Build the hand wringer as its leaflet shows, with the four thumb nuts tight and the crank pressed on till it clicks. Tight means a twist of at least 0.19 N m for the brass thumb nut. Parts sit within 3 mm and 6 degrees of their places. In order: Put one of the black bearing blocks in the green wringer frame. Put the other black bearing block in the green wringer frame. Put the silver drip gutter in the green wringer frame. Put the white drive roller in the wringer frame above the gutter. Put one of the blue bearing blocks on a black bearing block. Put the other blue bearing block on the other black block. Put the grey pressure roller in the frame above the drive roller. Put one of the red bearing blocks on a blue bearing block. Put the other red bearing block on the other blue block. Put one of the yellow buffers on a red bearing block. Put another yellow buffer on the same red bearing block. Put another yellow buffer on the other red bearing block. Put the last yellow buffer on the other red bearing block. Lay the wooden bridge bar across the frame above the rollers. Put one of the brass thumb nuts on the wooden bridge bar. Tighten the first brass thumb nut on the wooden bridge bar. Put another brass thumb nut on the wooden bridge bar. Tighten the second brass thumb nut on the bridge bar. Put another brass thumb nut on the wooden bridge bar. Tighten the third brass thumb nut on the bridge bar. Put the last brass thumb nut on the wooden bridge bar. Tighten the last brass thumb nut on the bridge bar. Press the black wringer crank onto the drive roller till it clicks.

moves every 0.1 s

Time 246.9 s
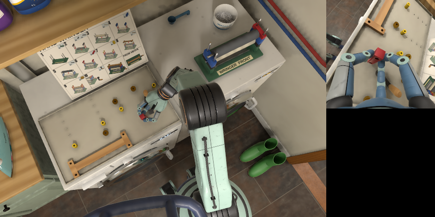C573 R482760323442573465448500586010t500475646i505505644m495505644e527641295

R497499498509500484500
R497500498509501484500
R497501498510501483500
R497502497510500483500
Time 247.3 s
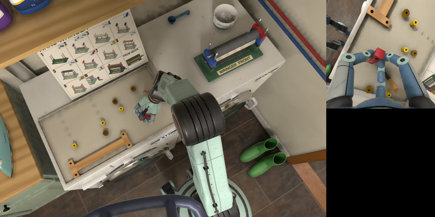C573 R482761323464591479449500586010t500475646i505505644m495505644e523635286

R497503497509500484500
R497503498509500484500
R497504498510500484500
R496505497510500484500
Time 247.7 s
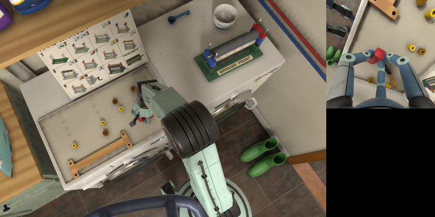C573 R481762322487599492449500586010t500475646i505505644m495505644e518633280

R496506497509501484500
R497507498509501483500
R497507498510500483500
R497508498510500484500
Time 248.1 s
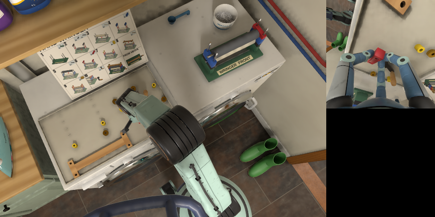C573 R480765322508600504449501586010t500475646i505505644m495505644e510635277

R497508498510501484500
R497509498510501484500
R496510498510500484500
R497510498509500484500
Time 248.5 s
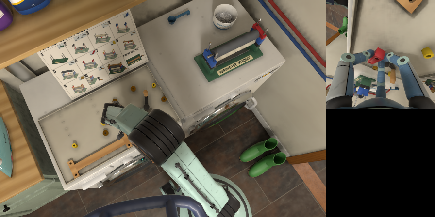C573 R479769321534592520449500586010t500475646i505505644m495505644e499641277

R497510498509501484500
R498508499508501487500
R499504500504500494500
hold
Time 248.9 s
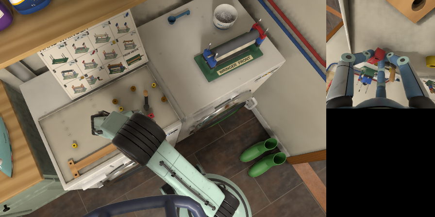C573 R479772321549582529450500587010t500475646i505505644m495505644e490648277

hold
hold
hold
R499505500499500499500
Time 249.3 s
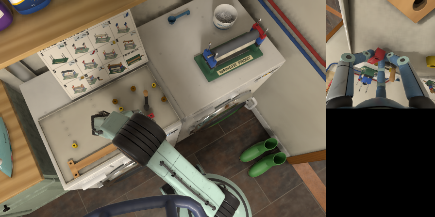C573 R479772321549582528450500586010t500475646i505505644m495505644e490648277

R500509500498500498500
R500509500
R499506500
R500505500
